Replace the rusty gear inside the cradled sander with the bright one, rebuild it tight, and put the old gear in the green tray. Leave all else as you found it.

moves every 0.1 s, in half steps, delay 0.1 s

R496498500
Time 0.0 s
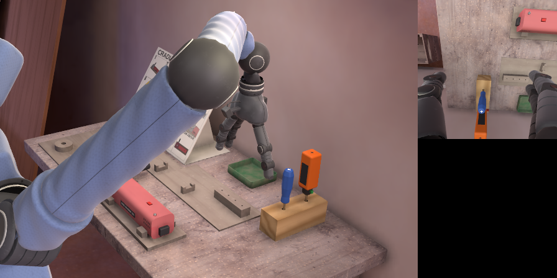C527 R532690606500600500442500582152t500408677i515590678m485590678e500595499

R496496500
R498490500e504496500
R498480500e504486500
R496472500e504478500
R496466500e504472500
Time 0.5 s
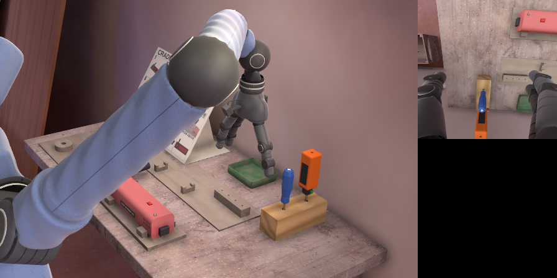C527 R532689606500600501442499582152t500408677i515590678m485590678e500594499

R496460502e504466500
R498454502e504462500
R498446500e500458500
R496444500e500458500
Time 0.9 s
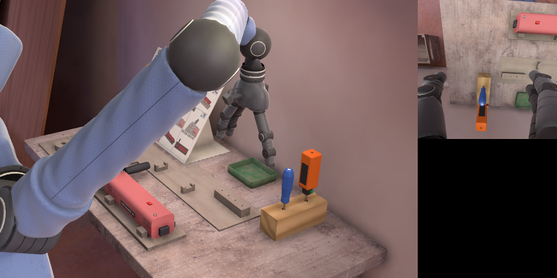C527 R532681606500600501442499582152t500408677i515590678m485590678e500586499

R496452500e502460500
R496458500e504462500
R496458500e504462500
R496456500e504462500
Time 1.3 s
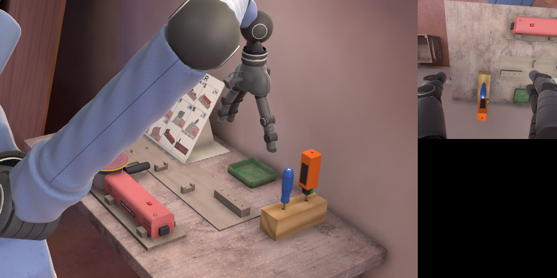C527 R532669606500600501442499582152t500408677i515590678m485590678e500574499

R496458502e504462500
R496456502e504462500
R498456500e504462500
R498454500e504462498
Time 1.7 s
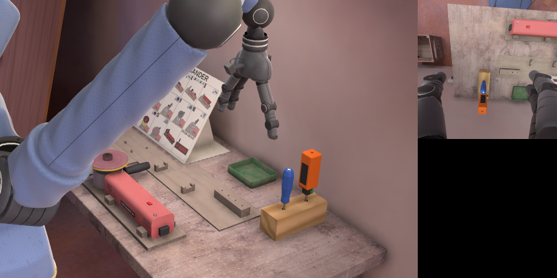C527 R532661606500600501442499582152t500408677i515590678m485590678e499566499

R496456500e504462500
R496456500e504462500
R496458500e504462500
R496458500e506462500
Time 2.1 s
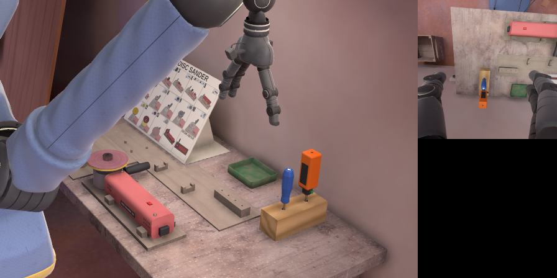C527 R532652606500600501442499582152t500408677i515590678m485590678e499557499

R496454500e504462500
R496454502e504462500
R496456502e504462500
R496456500e504460500
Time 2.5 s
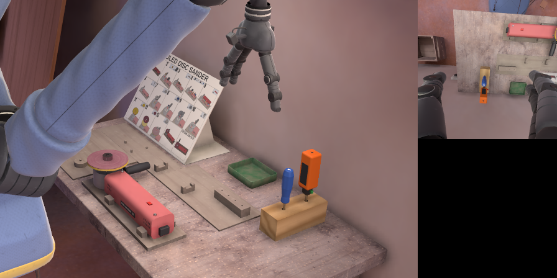C527 R532643606500600501442499582152t500408677i515590678m485590678e500548499

R496456500e504460498
R496454500e504462500
R496456500e506464500
R496456500e504462500
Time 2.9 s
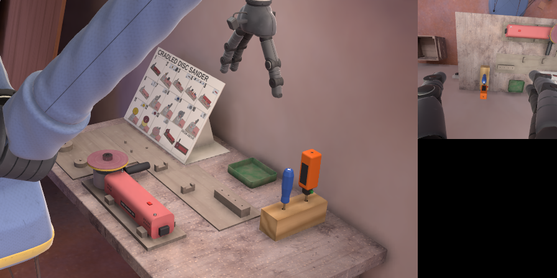C527 R532634606500600500442500582152t500408677i515590678m485590678e500539499

R496456502e504462500
R496456502e504462500
R496456500e504462500
R496454500e504462498
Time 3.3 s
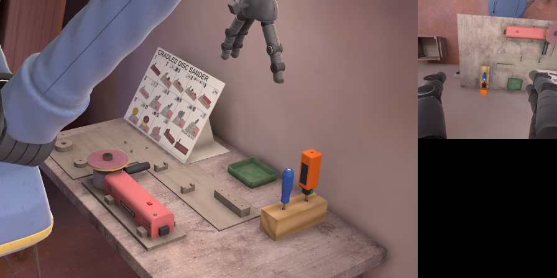C527 R532626606500600501442499582152t500408677i515590678m485590678e500532499

R496456500e504462500
R496456500e504462500
R496456500e504462500
R496456500e504462500
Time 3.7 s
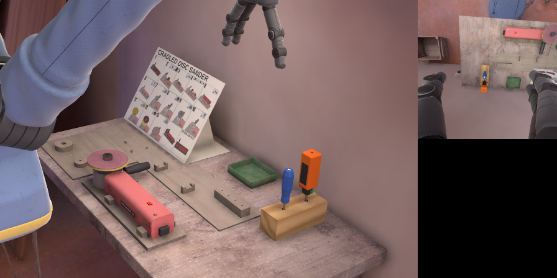C527 R532616606500600500442500582152t500408677i515590678m485590678e500521499

R496460502e506464500
R496468502e510468499
R496476500e508476497
R496484500e506488498
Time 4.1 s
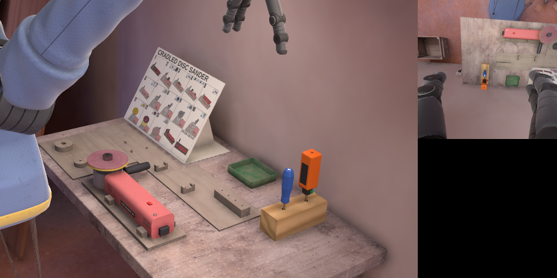C527 R532609606500600500442500582152t500408677i515590678m485590678e500514499

hold
hold
hold
B500504505
